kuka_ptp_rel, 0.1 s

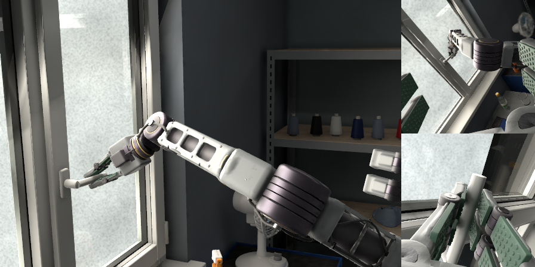R joints 125 -3 92 77 91 52 51, 598 -772 1515, 61 -56 -55, -36 43 -83, 16. L joints 77 23 -13 117 -74 73 -10, 352 24 1684, 1 -100 -7, -95 1 -31, 112. Torso joints 495. Camera 798 483 1856, -35 -92 -18, -93 36 -2

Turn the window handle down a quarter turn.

R: PTP_REL {A1 0.79, A2 0.38, A3 1.56, A4 1.01, A5 2.41, A6 0.01, A7 0.05}
R: GRIP(0.0)
L: PTP_REL {A1 -0.04, A2 0.01, A3 0.01, A4 -0.05, A5 0.01, A6 0.02, A7 -0.06}
